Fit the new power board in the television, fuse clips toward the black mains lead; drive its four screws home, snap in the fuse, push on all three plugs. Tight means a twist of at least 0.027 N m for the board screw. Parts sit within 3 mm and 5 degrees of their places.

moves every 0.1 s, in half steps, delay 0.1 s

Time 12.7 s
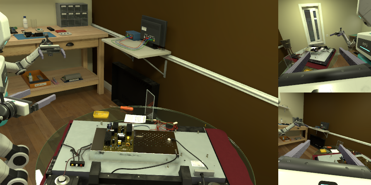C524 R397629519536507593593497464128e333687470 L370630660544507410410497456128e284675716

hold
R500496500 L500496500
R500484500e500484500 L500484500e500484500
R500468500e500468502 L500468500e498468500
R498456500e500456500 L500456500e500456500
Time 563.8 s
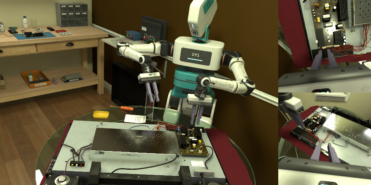C524 R534668593525574438407500462027e479621700 L592687575497600494400497501024e665638598

L509460513476514504512
L511470507472518505500
L511476507470518505506
L511478507470518505500
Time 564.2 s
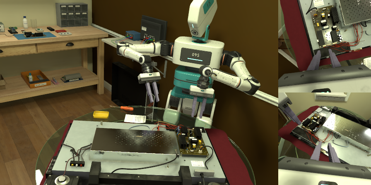C524 R534668593526574438407500462027e479621700 L594679577490596474401494514042e673636598

L509478506472518505505
L509478506472518505500
L511480507472518505506
L511478507472518505500
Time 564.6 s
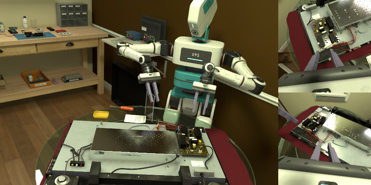C524 R534668593526574438407500462027e479621700 L597675578481587455405495529053e681636599

L509476506472518505507
L507478506472518505500
L507480506474516504500
L507484506481512503500
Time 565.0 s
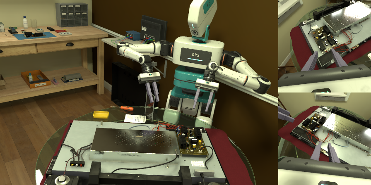C524 R534668593525574438407500462027e479621700 L598669580471575441410499543060e689635600

L503488505487508503500
L501494502494504500500
L500498500498502500500
hold
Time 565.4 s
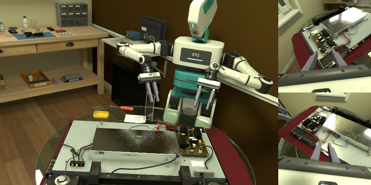C524 R534668593525574438407500462027e479621700 L599668580467571438411500547060e691635601

hold
hold
hold
hold
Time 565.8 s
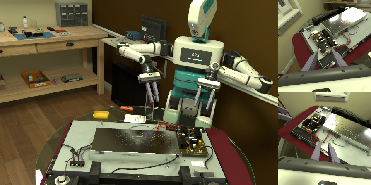C524 R534668593525574438407500462027e479621700 L599668580468571438411500547060e691635601

hold
hold
hold
hold
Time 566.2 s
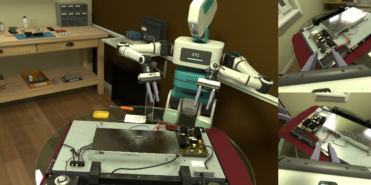C524 R534668593525574438407500462027e479621700 L599668580468571438411500547060e691635601

done
